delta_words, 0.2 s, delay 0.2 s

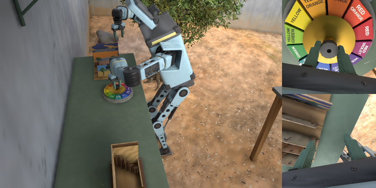R -200 835 1917, 0 100 0, 79 -1 62, 62. L -186 1004 1414, 0 100 1, 80 0 60, 35. Base. Camera 1071, -1 61 80, 100 1 0

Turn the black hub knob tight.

R right 0 L ccw 9 open 11 B500500500
